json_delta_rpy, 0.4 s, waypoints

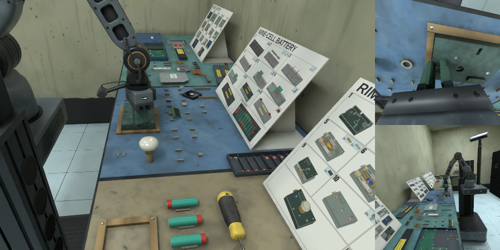R 88 -344 843, 0 0 -100, 94 34 0, 15. Base. Camera -597 -371 1225, 85 -15 -51, -15 -99 4

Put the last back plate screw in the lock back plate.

{"arm": {"position": {"x": -0.1, "y": 0.0, "z": -2.3}, "grip": 0.24}, "base": {"forward": -0.1, "left": 0.0, "turn_left": 0.0}}
